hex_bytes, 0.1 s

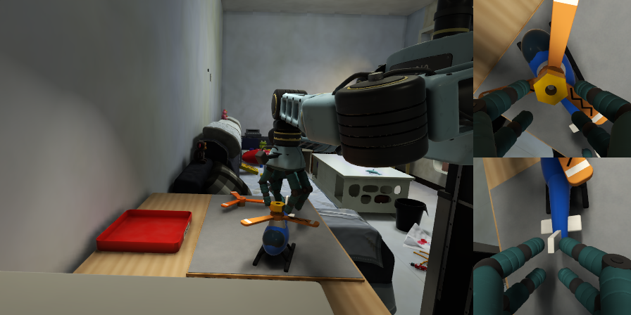R 156 261 780, 4 79 -61, -90 30 32, 13, tips 19 -15 131, 19 15 131, -19 14 131, -19 -15 131. L 113 218 640, 0 100 0, -65 0 76, 43, tips 18 29 131, 19 -30 131, -19 -29 131, -19 29 131. Base. Camera 1114, 1 18 98, 100 -3 0

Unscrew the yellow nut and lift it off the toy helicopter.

800800800800800800E288008008008008008008008008008008008008067CD800801802AB09D5800800800800800800800800800800800800800800800
